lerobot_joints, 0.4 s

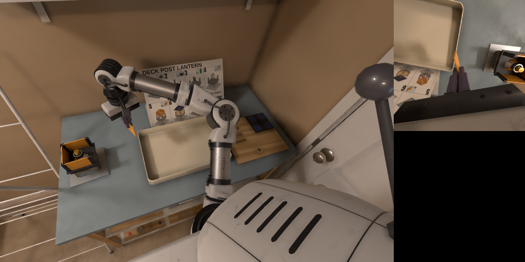R joints 30 118 -80 89 -60 103 40, 702 165 211, -7 -3 -100, -41 91 0, 2. Torso joints 563. Base. Camera 206 117 789, 54 -27 -80, -34 -93 9
{"j1.pos": 30.4, "j2.pos": 117.5, "j3.pos": -79.6, "j4.pos": 88.7, "j5.pos": -59.5, "j6.pos": 102.9, "j7.pos": 39.8, "grip.pos": 2, "t1.pos": 563.4, "forward.pos": 0.0, "left.pos": 0.0, "turn_left.pos": 0.0}

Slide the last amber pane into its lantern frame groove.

{"j1.pos": 12.9, "j2.pos": 118.4, "j3.pos": -83.5, "j4.pos": 76.3, "j5.pos": -59.4, "j6.pos": 104.6, "j7.pos": 57.8, "grip.pos": 0, "t1.pos": 564.0, "forward.pos": -0.2, "left.pos": -0.2, "turn_left.pos": 0.0}
